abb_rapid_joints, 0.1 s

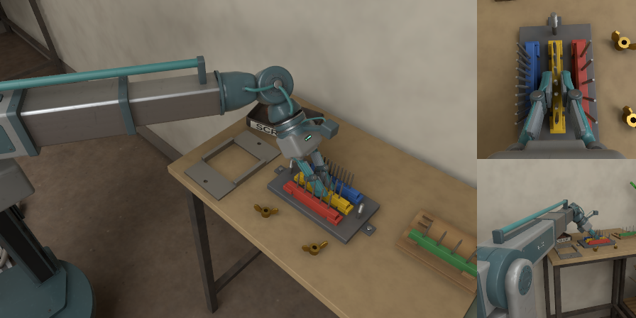R joints -58 89 148 140 -37 -69 -115, 593 636 37, 66 0 -75, 0 -100 0, 11. Torso joints 530. Base. Camera 830 181 609, -52 48 -71, 70 71 -2
MoveAbsJ [-58.2,89.1,148.0,139.5,-36.6,-69.0,-114.5], vmax, fine, tool0;
g_MoveTo 11.0;
Set_torso [530.3];
Set_base [0.0,0.0,0.0];

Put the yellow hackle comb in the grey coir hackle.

g_MoveTo 23.1;
